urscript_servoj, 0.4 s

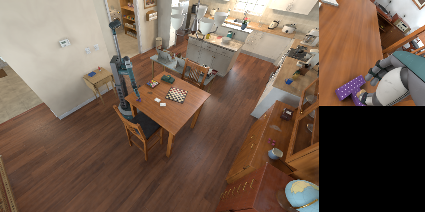R joints 63 49 91 3 0, 365 -575 51, 0 0 -100, 44 -90 0, 25, tips 15 27 124, 24 67 125, 7 66 125. Torso joints 831. Base. Camera 741 -1996 1535, -3 65 -76, 100 5 1
servoj([1.1065, 0.8598, 1.5867, 0.0522, 0.0055])
rq_move(190)
set_thumb([0.015, 0.027, 0.124])
set_index([0.024, 0.067, 0.125])
set_middle([0.007, 0.066, 0.125])
set_torso([0.831])
set_base([0.000, 0.000, 0.0000])

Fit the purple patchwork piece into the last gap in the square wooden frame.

servoj([1.1089, 0.8615, 1.5944, 0.0377, 0.0020])
rq_move(192)
set_thumb([0.015, 0.028, 0.124])
set_index([0.024, 0.065, 0.125])
set_middle([0.007, 0.065, 0.125])
set_base([0.000, 0.000, -0.0003])
